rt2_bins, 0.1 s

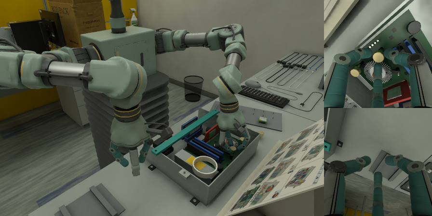R 496 -303 184, 0 0 -100, 1 -100 0, 32, tips 0 -24 146, 21 12 147, -21 12 147. L 587 63 72, 23 5 -97, -16 -98 -8, 27, tips 0 21 146, 18 -11 147, -19 -11 146. Base. Camera 840 -520 587, -63 59 -51, 69 72 -2

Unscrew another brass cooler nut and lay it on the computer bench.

0 128 128 128 128 128 128 197 128 128 128 128 128 128 128 128 128 128 128 128 138 133 84 206 128 128 128 128 128 128 128 128 128 128 128 128
